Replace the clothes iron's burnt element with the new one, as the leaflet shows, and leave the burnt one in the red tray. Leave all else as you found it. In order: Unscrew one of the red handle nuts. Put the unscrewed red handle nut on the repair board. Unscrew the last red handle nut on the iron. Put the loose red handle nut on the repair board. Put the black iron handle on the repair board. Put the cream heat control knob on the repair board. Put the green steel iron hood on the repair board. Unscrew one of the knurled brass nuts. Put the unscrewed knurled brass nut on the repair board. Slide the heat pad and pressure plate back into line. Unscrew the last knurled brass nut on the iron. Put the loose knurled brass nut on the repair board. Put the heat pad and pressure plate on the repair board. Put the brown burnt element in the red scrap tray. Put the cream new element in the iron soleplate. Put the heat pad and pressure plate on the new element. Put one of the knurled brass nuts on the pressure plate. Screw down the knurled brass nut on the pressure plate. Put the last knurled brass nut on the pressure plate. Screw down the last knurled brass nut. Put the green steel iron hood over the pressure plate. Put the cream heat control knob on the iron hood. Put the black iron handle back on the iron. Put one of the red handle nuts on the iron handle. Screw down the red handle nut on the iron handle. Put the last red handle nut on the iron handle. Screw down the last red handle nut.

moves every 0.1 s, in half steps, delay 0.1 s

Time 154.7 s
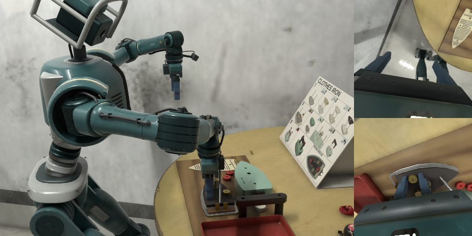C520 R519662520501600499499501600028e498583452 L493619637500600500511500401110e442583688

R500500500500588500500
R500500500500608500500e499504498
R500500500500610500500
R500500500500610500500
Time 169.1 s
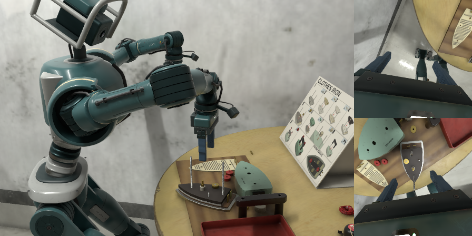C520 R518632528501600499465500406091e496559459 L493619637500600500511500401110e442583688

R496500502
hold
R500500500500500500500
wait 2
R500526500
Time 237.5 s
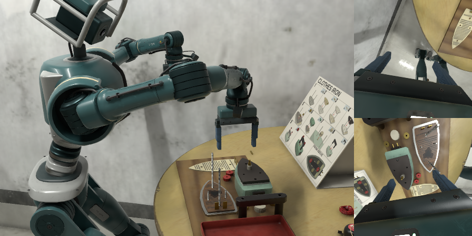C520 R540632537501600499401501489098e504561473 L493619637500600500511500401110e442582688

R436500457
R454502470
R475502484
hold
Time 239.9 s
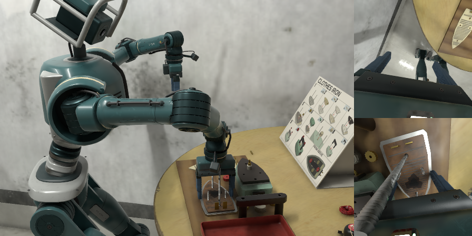C520 R525668527501600499401501488085e505575465 L493619637500600500511500401110e442583688

R500500500500500500490
R500500500500500500490
R500500500500500500490
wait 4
R500490500
R500480500
R500464500
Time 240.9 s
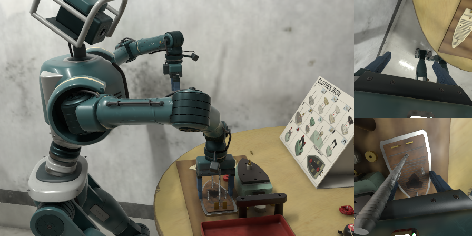C520 R525667527501600499401501488084e505575465 L493619637500600500511500401110e442583688

R500452500
R500442500
R500436500
R500432500e485464490
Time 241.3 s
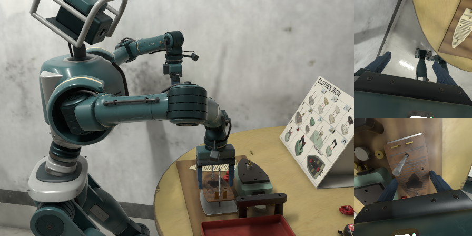C520 R525658527501600500401501489084e503571463 L493619637500600500511500401110e442583688

R500434500e486464492
R500434500e485470490
R500436500e485470494
R500444500
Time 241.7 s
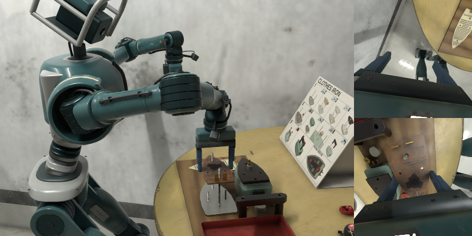C520 R525643527501600500401501489084e499563460 L493619637500600500511500401110e442582688

R500456500
R500476500
R502492499
hold
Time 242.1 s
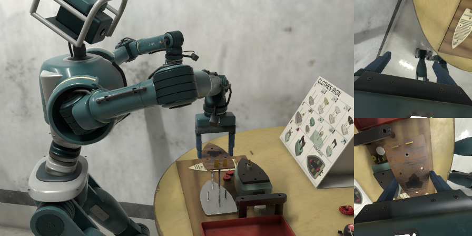C520 R525633527501600500401501489084e497559459 L493619637500600500511500401110e442582688

R500500500
R501500497500498500500
R505500484500484500500
R512500464500468500500
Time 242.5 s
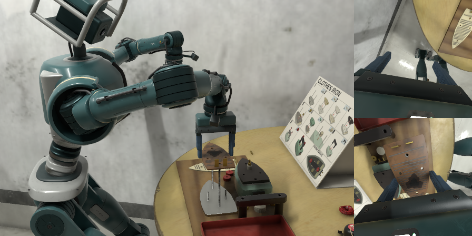C520 R525633526500600500401500488084e497559459 L493619637500600500511500401110e442582688

R520498441502450499500
R527498424503436501500
R530498413501426502500e465522448
R532498408500422500500e463520452
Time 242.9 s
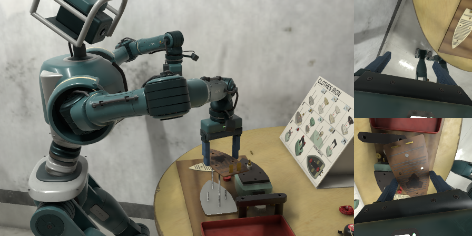C520 R529633514500600501411501454084e492564450 L493619637500600500511500401110e442582688

R532498408500420500500e464518458
R532500408498420501500
R533498405498420501500
R532500408500420500500
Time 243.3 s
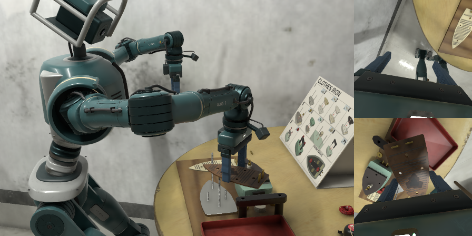C520 R536633494499600500452500412084e484568441 L493619637500600500511500401110e442582688

R529510418500428500500
R525522432497442499500e486512487
R516542457497464499500e494510494
R507560483500484500500e504516500
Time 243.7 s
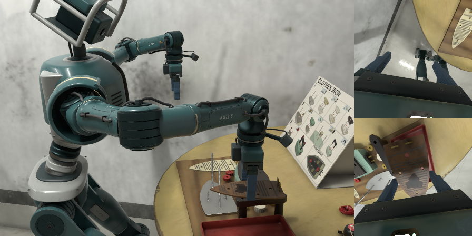C520 R542635476499600499503499400084e479572436 L493619637500600500511500401110e442582688

R503578496500494500500e507524501
R501586502e512522505
R500574500
R500552500
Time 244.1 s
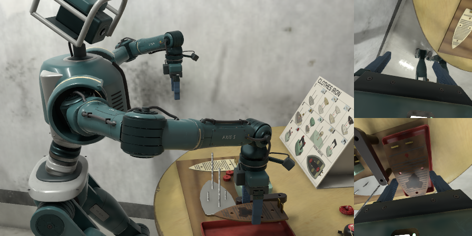C520 R543651473498600498511498401084e481577436 L493619637500600500511500401110e442582688

R500526500
hold
hold
hold
hold
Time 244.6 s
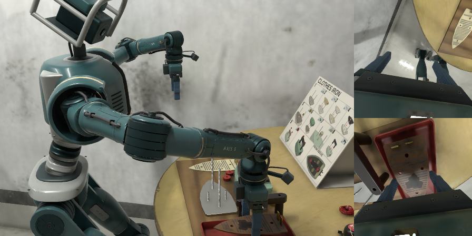C520 R543658473499600498511498401084e483579437 L493619637500600500511500401110e442582688

R499524498
R501546497500502500500
R501546497
R499532498
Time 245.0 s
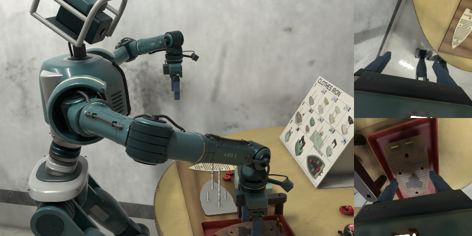C520 R543664473498600498510498401084e484581438 L493619637500600500511500401110e442582688

R500524500
R500520500
hold
R499504498
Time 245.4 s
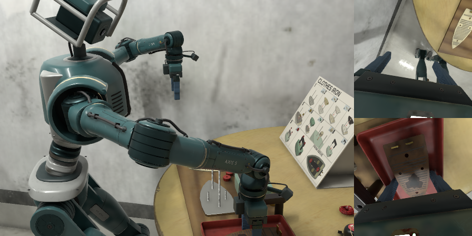C520 R543669473499600498510498401084e485583438 L493619637500600500511500401110e442582688

hold
hold
R499502498
R499498498500500500510
R499498498500500500507
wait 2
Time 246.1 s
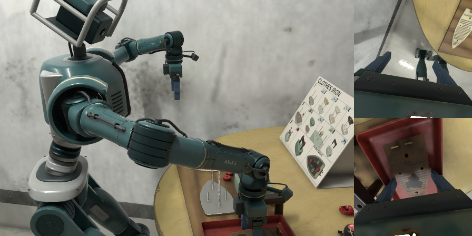C520 R543669472499600498510498401091e484583438 L493619637500600500511500401110e442582688

R501496502
R500480500
R500458500
R500440500e486474492
R498432505500500500507
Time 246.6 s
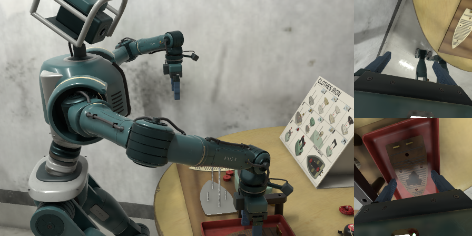C520 R543664473499600498510498401091e483582437 L493619637500600500511500401110e442582688

R497438520
R494450540
R492470568
R488486591e536484533
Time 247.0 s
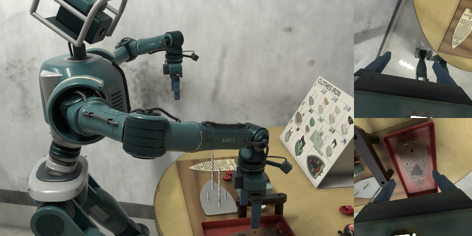C520 R542651477499600499510499400098e482577437 L493619637500600500511500401110e442582688

R486496601e544484542
R486500603e546490548
R486502603e547490552
R487500602e544488556
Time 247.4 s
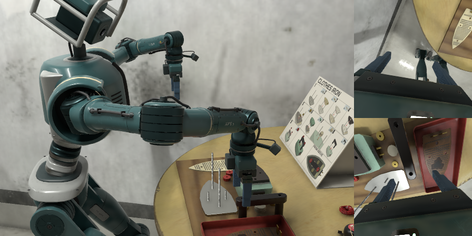C520 R540649498499600498510498401098e491574446 L493619637500600500511500401110e442582688

R487500602502498499500e542490561
R486500601
R485500602
R486500603
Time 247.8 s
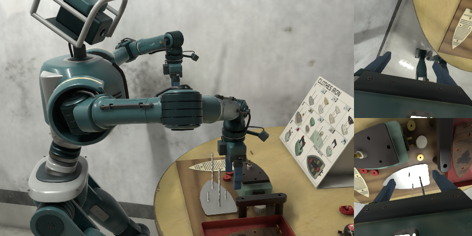C520 R537649521500600499511499401098e501572460 L493619637500600500511500401110e442583688

R487502602
R487500602e529498582
R487500602e523498585
R487500602502500499500e519502590
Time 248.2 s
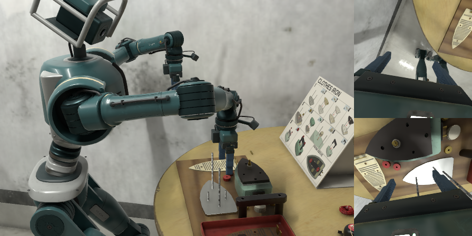C520 R534649544500600499511499401098e509572477 L493619637500600500511500401110e442582688

R486502601e514508588
R486502601e508508589
R488508600e502514588
R489514593e497520583
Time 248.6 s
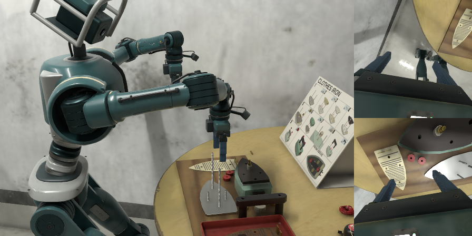C520 R531650566500600499511499401098e512573497 L493619637500600500511500401110e442582688

R491526564e496522559
R496532534
R500522512
hold
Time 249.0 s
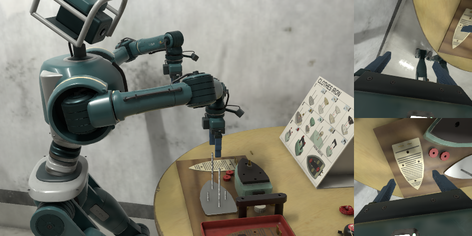C520 R529655581500600499511499401098e512578512 L493619637500600500511500401110e442582688

R502502499
R502500499
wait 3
R502498499
hold
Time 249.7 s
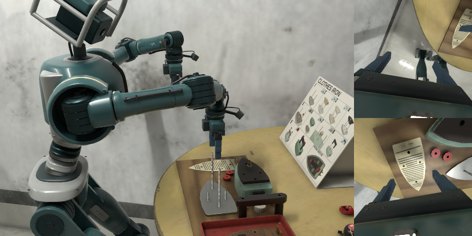C520 R529656581500600500511500401098e512579512 L493619637500600500511500401110e442582688

hold
hold
R500526500
R500550500502498499500
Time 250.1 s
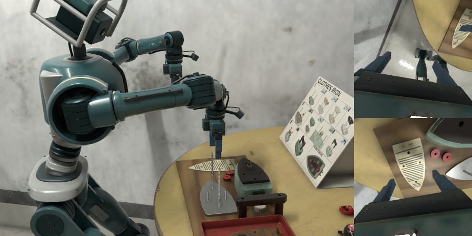C520 R530656581500600500511500401098e512579512 L493619637500600500511500401110e442582688

R499558498
R499550498
R497538499499500498500
R500524500
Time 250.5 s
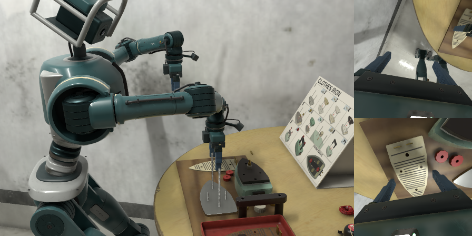C520 R529668581501600500512500401098e512585513 L493619637500600500511500401110e442582688

hold
R500502500
R498500501500500500460
R500500500500500500460
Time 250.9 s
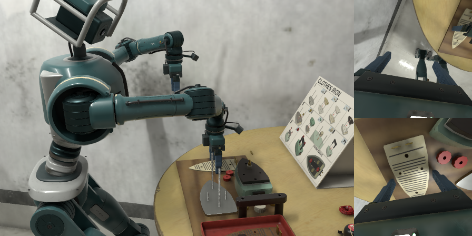C520 R530670581501600500512500401097e512587513 L493619637500600500511500401110e442582688

R500500500500500500460
R500500500500500500460
R500500500500500500490
R500500500500500500490
R500500500500500500490
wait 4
R500480500e500482500 Le500500500
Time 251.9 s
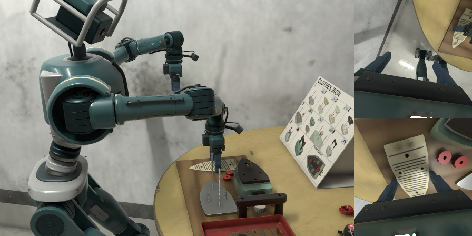C520 R530670581502600500512500401084e512587513 L493619637500600500511500401110e442582688

R500458500e501470497
R500436500e501460493
R500424500e499454489
R503412496500502500500
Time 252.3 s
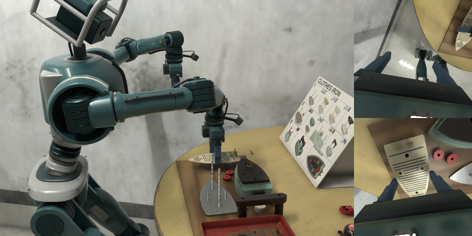C520 R529659581502600500512500401084e512582512 L493619637500600500511500401110e442582688

R503410489500508500500
R514418467498530501500
R527434444499550503500
R537454425501566502500e496464434
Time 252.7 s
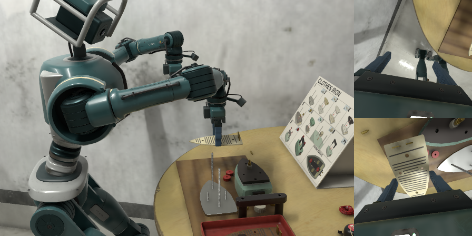C520 R531641576501600500496500400084e511571507 L493619637500600500511500401110e442582688

R540470415500576500500e494470430
R542482409500580500500e493482429
R543490408498580501500e490488431
R543492408498582501500e487488439
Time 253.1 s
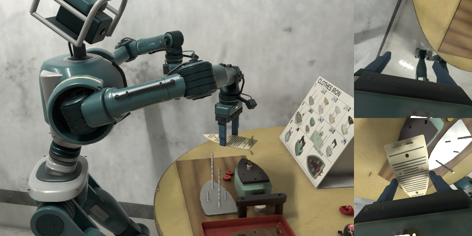C520 R540635557501600500442501419084e510565492 L493619637500600500511500401110e442582688

R543492408500582500500e486488441
R541494412500576500500e487494446
R537494421500570500500e485492456
R528496439497554499500e488496470
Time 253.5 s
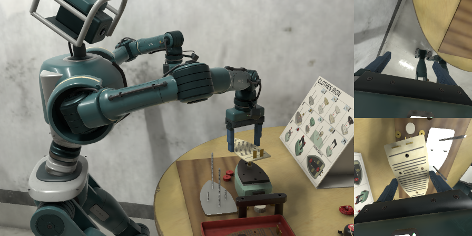C520 R549633537501600500406501466084e507563478 L493619637500600500511500401110e442582688

R519496460497536499500e492496481
R510498481500518500500
hold
hold
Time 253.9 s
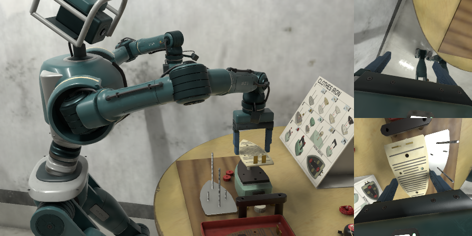C520 R553633530501600500401501489084e505562473 L493619637500600500511500401110e442582688

hold
R500500500
R495500498
R473500496
R449498494
R426498490
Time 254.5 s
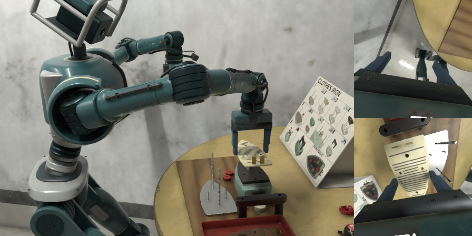C520 R550633529501600500401501488084e504562472 L493619637500600500511500401110e442582688

R416498489498500501500
R414500488e474482464
R419500489e477484469
R444506494e487494480
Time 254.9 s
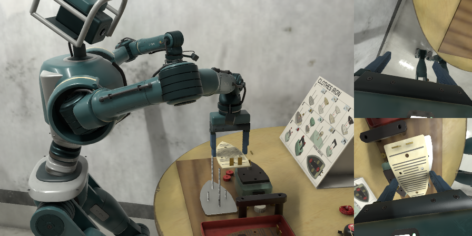C520 R533633527501600499401501488084e499559463 L493619637500600500511500401110e442582688

R471512497e496500493
R489510501
R498504501
R500500500
